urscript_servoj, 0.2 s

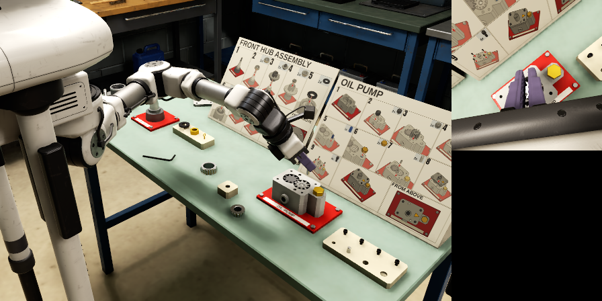R joints -29 89 83 126 123 78 -67, 685 -293 128, 54 -35 -77, -53 -85 1, 6. Torso joints 630. Base. Camera -131 -783 717, 62 59 -51, 69 -72 1
servoj([-0.5063, 1.5571, 1.4538, 2.1947, 2.1465, 1.3688, -1.1679])
rq_move(240)
set_torso([0.630])
set_base([0.000, 0.000, 0.0000])

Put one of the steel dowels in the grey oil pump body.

servoj([-0.5749, 1.5454, 1.4855, 2.1994, 2.1698, 1.3473, -1.1559])
rq_move(254)
set_torso([0.632])
set_base([0.000, 0.000, -0.0003])
